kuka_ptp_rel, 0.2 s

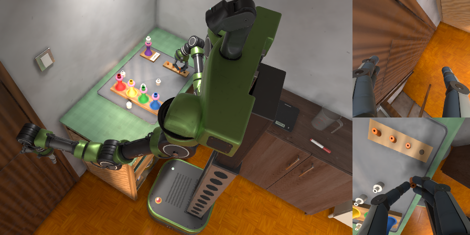R joints 60 -2 111 40 -98 110, 329 -514 119, 0 -1 -100, -94 -33 0, 3, tips 0 -10 145, 12 11 147, -12 10 146. L joints 12 36 64 0 -111 0, 707 354 145, 47 10 -88, -86 -18 -48, 126, tips 0 75 145, 12 -74 147, -12 -74 147. Torso joints 718. Base. Camera 4 596 1325, 14 -53 -84, -92 -39 9

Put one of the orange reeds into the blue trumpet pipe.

R: PTP_REL {A1 -4.91, A2 -3.86, A3 6.60, A4 -1.14, A5 0.74, A6 5.30}
R: GRIP(0.4)
